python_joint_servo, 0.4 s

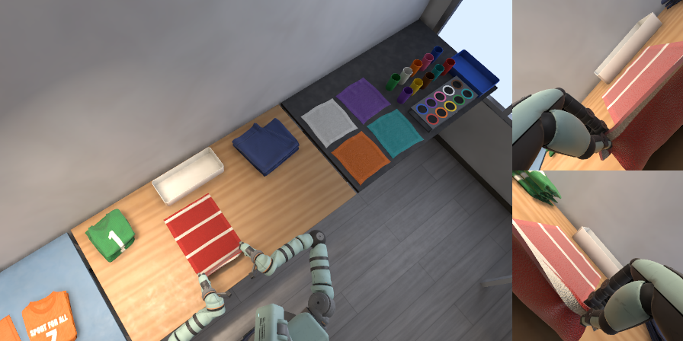R joints 86 62 -49 131 70 -109 110, 578 -115 877, 36 4 -93, 93 9 36, 2, tips 11 28 105, 18 40 105, 4 44 107. L joints 87 61 -49 131 70 -110 111, 578 113 879, 36 -3 -93, -93 9 -36, 0, tips 12 -35 104, 18 -40 105, 4 -42 106. Torso joints 80. Base. Camera 318 119 2662, 28 -28 -92, -61 -79 5
right.servo_j([1.507, 1.078, -0.863, 2.289, 1.222, -1.895, 1.922])
right.gripper.move(0.002)
right.move_thumb(0.011, 0.028, 0.105)
right.move_index(0.018, 0.040, 0.105)
right.move_middle(0.004, 0.044, 0.107)
left.servo_j([1.513, 1.065, -0.863, 2.289, 1.228, -1.922, 1.935])
left.gripper.move(0.000)
left.move_thumb(0.012, -0.035, 0.104)
left.move_index(0.018, -0.040, 0.105)
left.move_middle(0.004, -0.042, 0.106)
torso.move(0.080)
base.move(0.000, 0.000, 0.000)

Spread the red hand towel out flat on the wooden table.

right.servo_j([1.473, 1.077, -0.894, 2.353, 1.234, -1.947, 1.995])
right.gripper.move(0.000)
right.move_thumb(0.018, 0.068, 0.083)
right.move_index(0.014, 0.016, 0.090)
right.move_middle(0.004, 0.028, 0.097)
left.servo_j([1.480, 1.066, -0.893, 2.352, 1.250, -1.974, 2.009])
left.move_thumb(0.018, -0.070, 0.082)
left.move_index(0.015, -0.017, 0.090)
left.move_middle(0.004, -0.029, 0.098)
